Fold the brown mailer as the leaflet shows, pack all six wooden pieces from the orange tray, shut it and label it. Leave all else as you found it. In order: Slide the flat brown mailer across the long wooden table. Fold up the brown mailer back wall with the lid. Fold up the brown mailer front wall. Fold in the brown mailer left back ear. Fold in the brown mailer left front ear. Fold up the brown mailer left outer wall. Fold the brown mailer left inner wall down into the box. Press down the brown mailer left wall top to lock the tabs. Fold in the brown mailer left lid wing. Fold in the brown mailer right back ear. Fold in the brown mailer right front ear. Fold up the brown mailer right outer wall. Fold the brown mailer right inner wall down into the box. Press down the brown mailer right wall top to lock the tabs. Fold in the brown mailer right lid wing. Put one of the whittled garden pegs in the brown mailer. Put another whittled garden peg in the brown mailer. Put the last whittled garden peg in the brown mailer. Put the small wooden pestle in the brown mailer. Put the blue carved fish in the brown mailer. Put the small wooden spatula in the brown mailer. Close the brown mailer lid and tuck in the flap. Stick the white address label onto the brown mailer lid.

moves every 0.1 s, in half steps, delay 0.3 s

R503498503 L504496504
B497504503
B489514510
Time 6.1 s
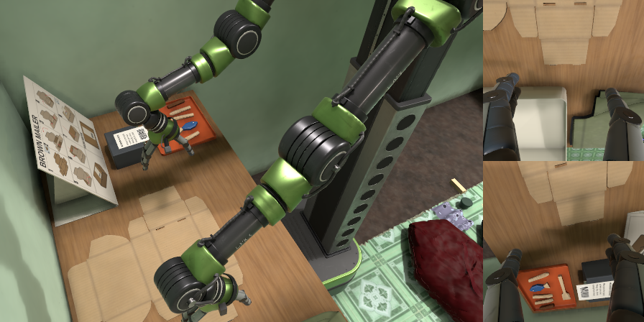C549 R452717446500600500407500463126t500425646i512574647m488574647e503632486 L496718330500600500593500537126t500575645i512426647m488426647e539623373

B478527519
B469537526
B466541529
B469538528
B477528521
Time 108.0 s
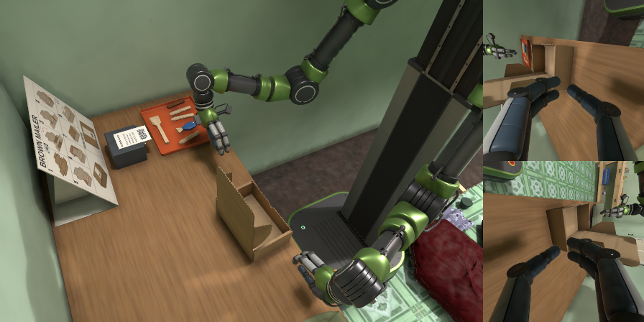C549 R493719458542557430529418450010t500486646i512514647m488513647e558689508 L549725364459558571529582450010t500514646i512487647m488487647e626692395

R503498500
hold
hold
R503498500
R503498500
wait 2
Rt500497501i500502501m500503501
Rt500482505i500517505m500518505
Rt500464505i500539505m500537505
Rt500452501i500548501m500552500
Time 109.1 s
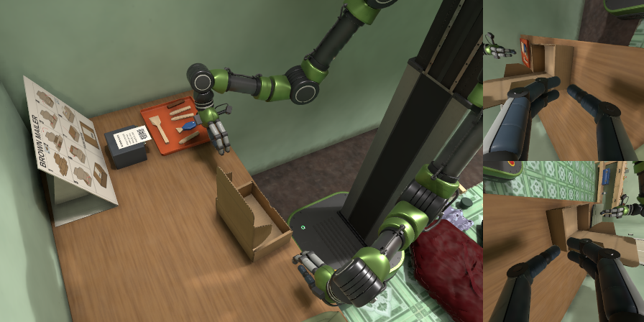C549 R493719458542557430529418450010t500486646i512514647m488513647e558689508 L549725364459558571530582450010t500514646i512487647m488487647e626692395

Rt500456495i500545495m500543495
Rt500471494m500528494
hold
hold
hold
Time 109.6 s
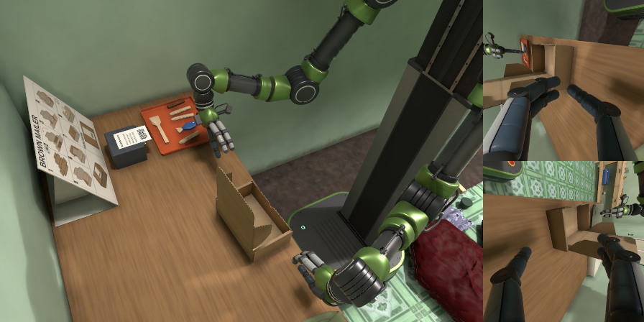C549 R493719458542557430529418450122t500430647i512569648m488569648e558689508 L549725364459558571530582450010t500514646i512487647m488487647e626692395

R491502522504502505500t500508500i500492500m500492500 L511494504489506498500t500506500i500493500m500493500
R479506543510502510500t500512500i500488500m500489500 L520488507479510498500
R470510560515504514500t500511500i500489500m500489500 L528484511470516497500
R467512567516504515500t500510499i500490499m500490499 L531484515468518497500i500498500m500498500
R465512568516504515500t500511500i500489500m500490500 L531484515466518495500t500501500
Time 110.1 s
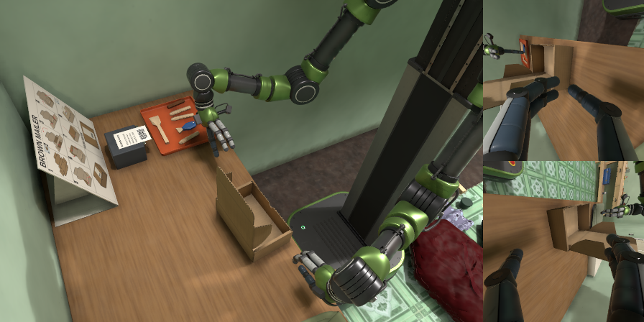C549 R492719460540559430530420449117t500432646i512566647m488566647e558689508 L550724364461561569529579446018t500518646i512483647m488483647e627693396

R464514566516504515500t500511500i500489500m500489500 L531484515466518495500
R464514566516504515500t500512500i500488500m500489500 L531484512466518495500
R466514565516502515500t500511497i500489497m500489498 L531482512466518498500
R466512565517504517500t500511493i500489493m500489494 L531482512466518498500
R466512565517502517500t500513486i500487486m500488487 L532484513466518498500
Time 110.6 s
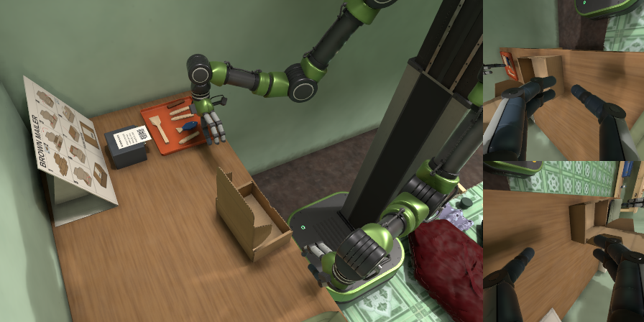C549 R485722474532571437536429439084t500449646i512550647m488550647e557689511 L556722366471577557523563426023t500521646i512480647m488480647e630695402

R466512565519504516500t500512487i500488487m500488486 L532484513468518497500
R464512566518504514500t500511491i500489491m500489490 L531486515468518497500
R466512565518504514500t500511496i500490496m500490495 L529484513468518497500
R464512566518502514500t500503500i500498500m500498500 L531484515465518496500
R466512565518502514500t500507497i500495498m500494498 L532484513465518496500
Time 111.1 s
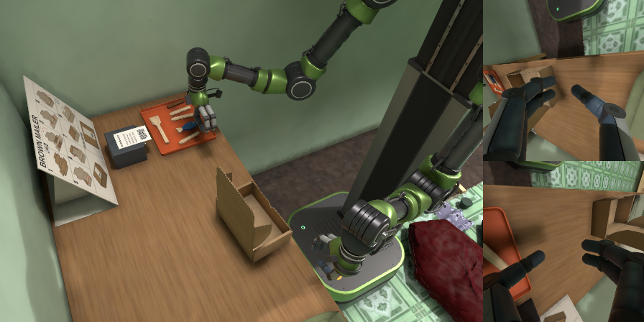C549 R477725487523581445542441431045t500468631i512530632m488531632e556689513 L563719368478589540513544411023t500521646i512480647m488480647e636697409

R466512565519500513500t500504500i500496500m500496500 L532484513466518498500
R466514565519500513500t500506497i500495498m500495498 L532486513468518497500
R465514563521498512500t500512494i500491497m500491497 L531486512468518497500
R465514563523498511500t500503499i500498499m500498499 L531486512466518498500
R465512563523496511500t500497502i500501501m500500501 L529486513466520498500
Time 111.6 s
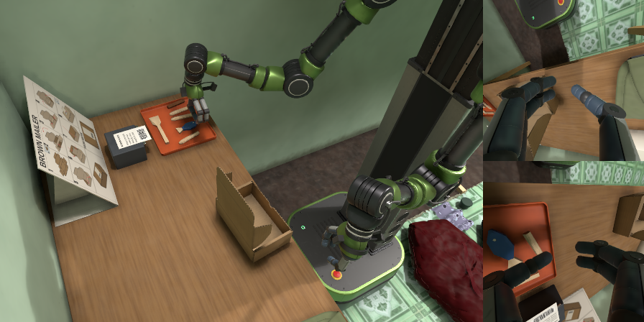C549 R470728501515589456546454424029t500477629i512523630m488523630e554688515 L569716370484597520502521402023t500521646i512480647m488480647e643698416

R466512565522496509500m500503502 L531486515466520498500
R466512565522496509500 L532486513466520498500
R466514565523496508500i500501501 L532488513467518499500
R465514563524496509500 L531488512469518498500
R465512563524496509500 L531488512469518498500
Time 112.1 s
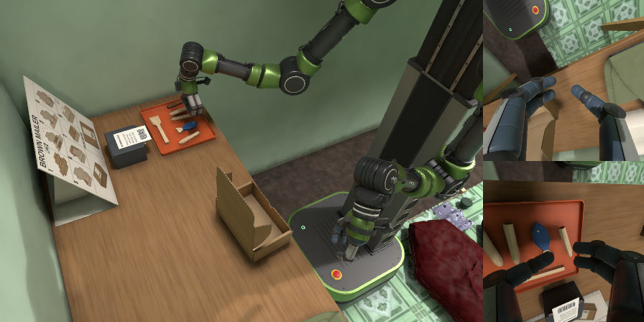C549 R462732514510595470550469419026t500478629i512521630m488521630e551686517 L575713372487599499489497401023t500521646i512480647m488480647e654699421

R465512563523496511500 L531488512466520498500
R465512563522496509500 L531488512466520498500
R465514563522496509500 L532488513466520498500
R465512563524498509500 L532488513466518498500
R470514560522498509500 L531488512469518498500
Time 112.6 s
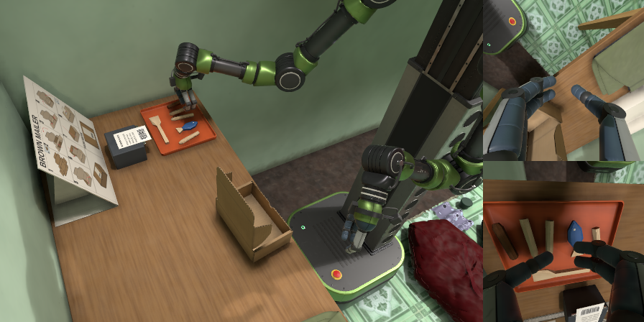C549 R455735528505599485554485417027t500477629i512522631m488522630e548684519 L581711374486597478476475406023t500521646i512480647m488480647e669697425

R476508542518498507500 L523492508477512499500
hold
R498500507 L506498501
R501498502
hold
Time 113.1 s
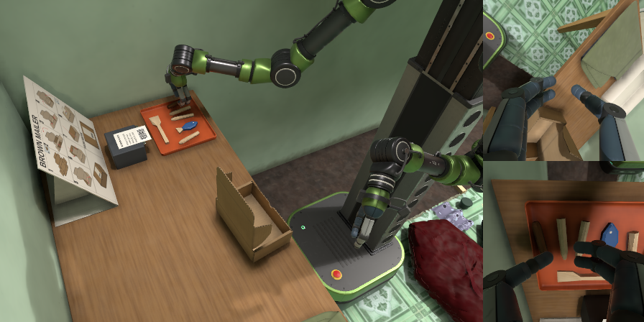C549 R449737539501600498555498417027t500477629i512522631m488522630e544682520 L586709376484591461466458416023t500521646i512480647m488480647e682693424

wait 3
R504496499 L504500499
hold
L506500501
hold
hold
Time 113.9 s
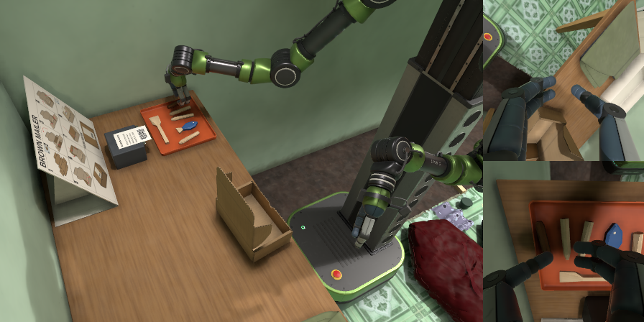C549 R449737539501600499555499417027t500477629i512522631m488522630e545682520 L586709376484591461466458416023t500521646i512480647m488480647e682693424

hold
R502530496
R501560494
R502578493
R501572494
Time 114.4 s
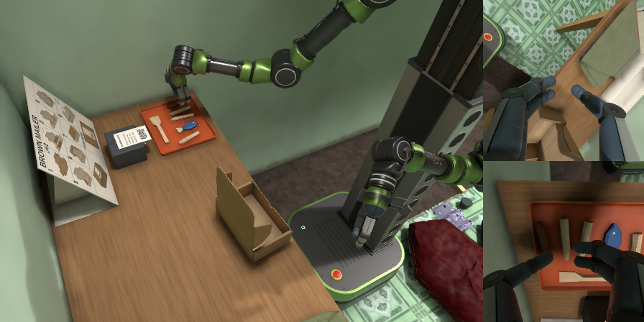C549 R449738539500600499555499417027t500477629i512522631m488522630e545682520 L586709376484591461466458416023t500521646i512480647m488480647e682693424

R502554496
R502538499
R503520500
hold
R504518499m500501502
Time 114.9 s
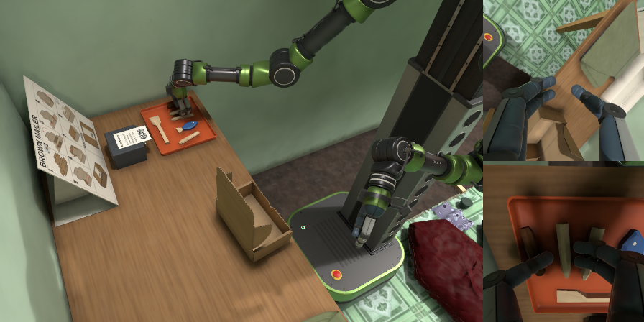C549 R448750538500600499556499417027t500477629i512522631m488521629e543681520 L586709376484591461466458416023t500521646i512480647m488480647e682693424

hold
hold
Rm500501503
R506510501
R506500501
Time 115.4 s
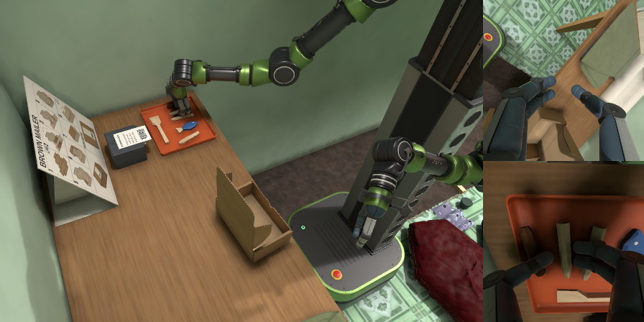C549 R448750538501600497556498417027t500477629i512522630m488521629e543681520 L586709376484591461466458416023t500521646i512480647m488480647e682693424

R504494502m500502504
R502494506
R497496510
R497502512m500501501
R495506514
R493510515m500499499
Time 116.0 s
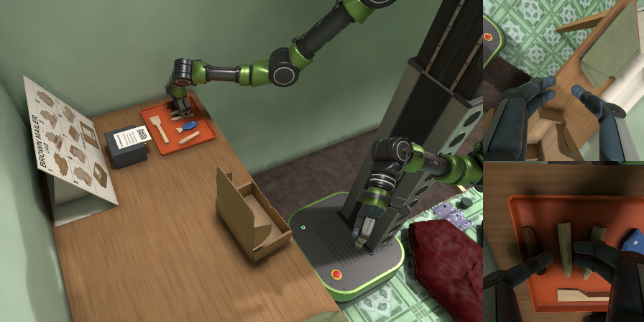C549 R448750539501600498556498417028t500477629i512522631m488522633e543681520 L586709376484591461466458416023t500521646i512480647m488480647e682693424

R494514512
R497518510 L500500500
R499518506m500499500
hold
R502516503t500497502
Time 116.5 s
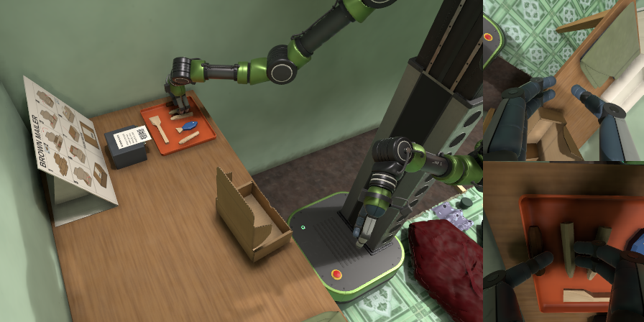C549 R447750541500600498556498417026t500479628i512522631m488522631e541679521 L586709376484591461466458416023t500521646i512480647m488480647e682693424

Rt500496503m500501500
Rt500495503
Rt500495503
Rt500495503
Rt500503502i500495500m500495500
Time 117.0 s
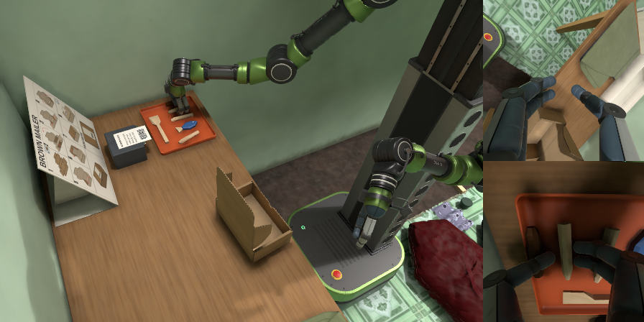C549 R446752541500600499556499417026t500479628i512522631m488522631e540679521 L586709376484591461466458416023t500521646i512480647m488480647e682693424

R504504502t500504501
R504504502t500505500i500495500m500495500
Rt500505500i500495500m500495500
Rt500504501i500495500m500495500
R504502502t500504501i500495500m500495500
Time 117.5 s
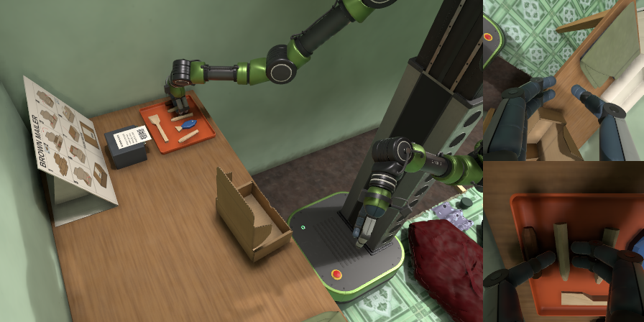C549 R446752541500600500556500417018t500482629i512517631m488517631e541679521 L586709376484591461466458416023t500521646i512480647m488480647e682693424

R504502502t500499500i500499499m500499499
Rt500501498i500498498m500498498
Rt500504497i500497497m500497497
hold
hold
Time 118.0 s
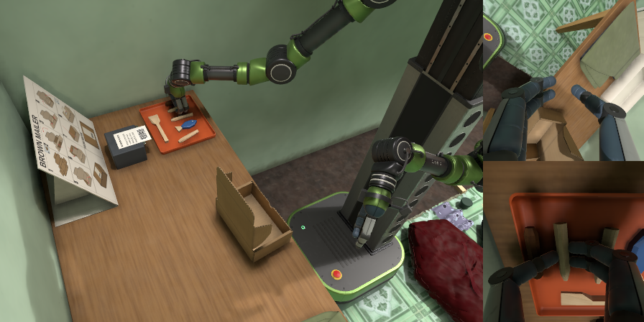C549 R446752541500600500556500417012t500485629i512514631m488514631e541679521 L586709376484591461466458416023t500521646i512480647m488480647e682693424

Rm500496499
R504500502i500496499
R504494502
R504484502
R504472502
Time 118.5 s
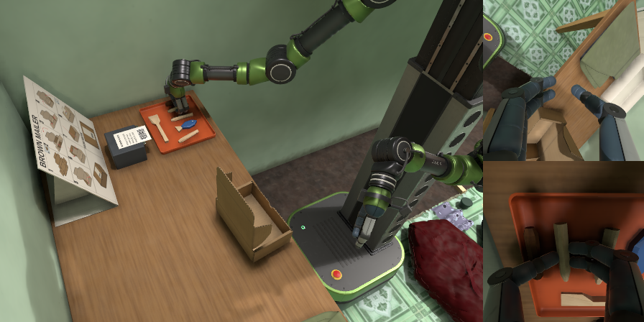C549 R446752541500600500556500417011t500486628i512514630m488514630e541679521 L586709376484591461466458416023t500521646i512480647m488480647e682693424

R502458499
R512442489
R524428475
R548436447504496499500
R571454421506494498500
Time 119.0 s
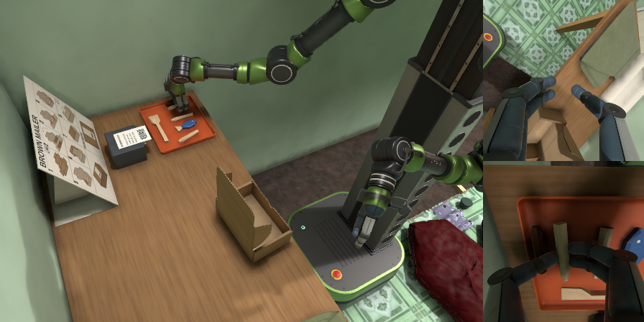C549 R446747541500600499555499417011t500486628i512514630m488514631e542680521 L586709376484591461466458416023t500521646i512480647m488480647e682693424

R590474399508492497500
R596482392508492497500
R600484389508492497500
R600486389508492497500
R598486390506492498500
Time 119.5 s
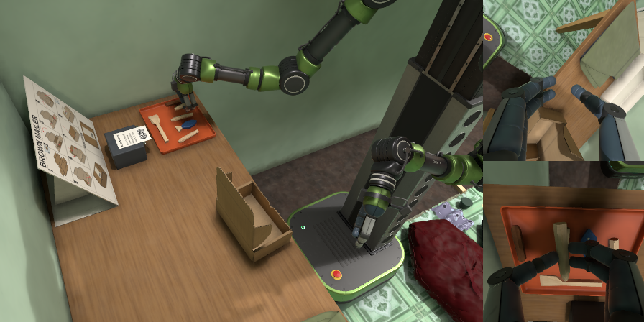C549 R459737526501600503559502419011t500486628i512514630m488514631e555688515 L586709376484591461466458416023t500521646i512480647m488480647e682693424

R598488390506492498500
R598486390506492498500
R598488390506494498500
R599486392506494501500
R599488392504496502500
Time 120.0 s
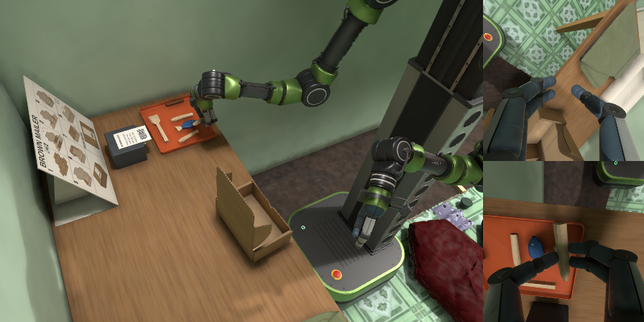C549 R478735504501600508563506422011t500486628i512514630m488514631e571694509 L586709376484591461466458416023t500521646i512480647m488480647e682693424

R599486392504496505500
R598488390504496505500
R598488390505496504500
R598488390505494504500
R594488388505494504500
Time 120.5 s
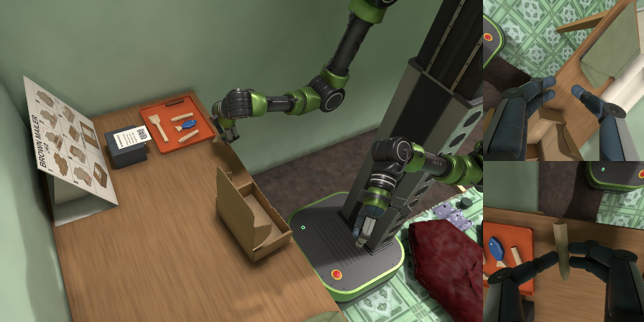C549 R498732482499599512565510425011t500486628i512514630m488514630e582697507 L586709376484591461466458416023t500521646i512480647m488480647e682693424

R592490385504494505500
R576494377503494508500
R560498369504492512500
R544502361506490515500
R534504358506490518500
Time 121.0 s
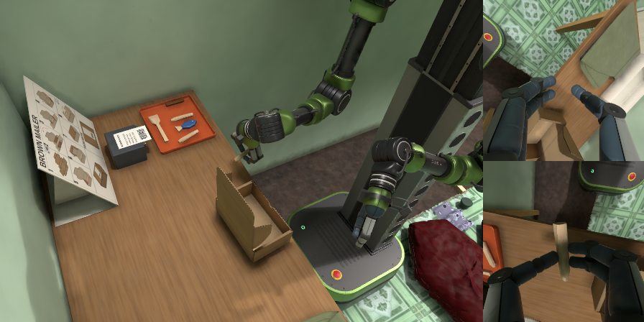C549 R516730459494599516568516428011t500486628i512514630m488514630e585697502 L586709376484591461466458416023t500521646i512480647m488480647e682693424

R529506357506490518500
R528506363505490516500
R522504399504492512500
R513500443
hold
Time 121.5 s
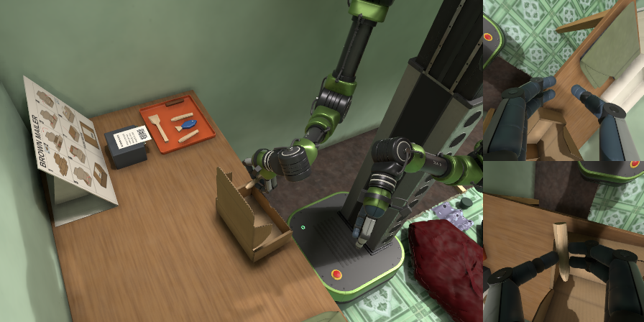C549 R522731430481596520570527434011t500486628i512514630m488514630e582692485 L586709376484591461466458416023t500521646i512480647m488480647e682693424

Rt500505498
R501500502
hold
R501500502498500501500
hold
